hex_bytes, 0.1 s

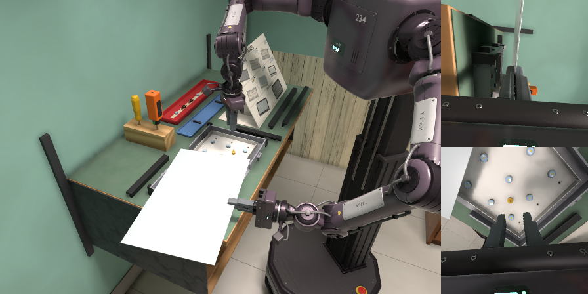R 34 622 981, 0 100 0, -33 0 94, 26. L 28 684 657, -96 0 27, 0 -100 1, 1. Base. Camera 755, -1 59 81, 100 1 0

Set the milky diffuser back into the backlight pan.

82284980A800800800C3B6EC8048157FF7C37F7FFF800800800
